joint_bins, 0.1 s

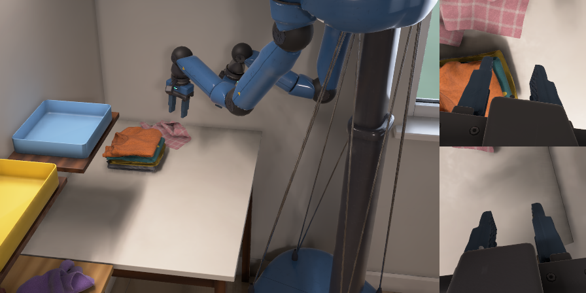R joints -22 0 120 -9 -100 8, 468 -94 187, 37 -2 -93, 18 -98 9, 44. L joints -22 29 77 -2 -100 -74, 591 20 162, 11 0 -99, -99 9 -11, 46. Torso joints 747. Base. Camera -522 1747 1232, 41 -76 -51, -88 -48 0

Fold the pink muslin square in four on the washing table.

128 128 128 128 128 128 118 128 128 125 128 131 128 124 128 128 128 128
